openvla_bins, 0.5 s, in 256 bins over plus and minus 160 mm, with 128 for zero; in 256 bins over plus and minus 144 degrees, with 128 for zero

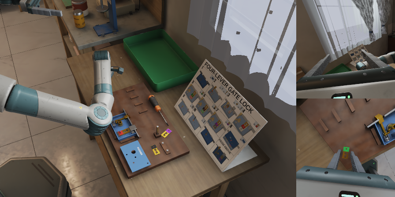R -211 -5 1512, 0 69 73, -28 70 -66, 40. L -355 -405 1235, 99 15 -5, -15 79 -59, 128. Base. Camera 1125, 0 -69 -72

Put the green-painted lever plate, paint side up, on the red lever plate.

128 129 128 128 128 128 1 128 128 128 128 128 128 255 128 128 128
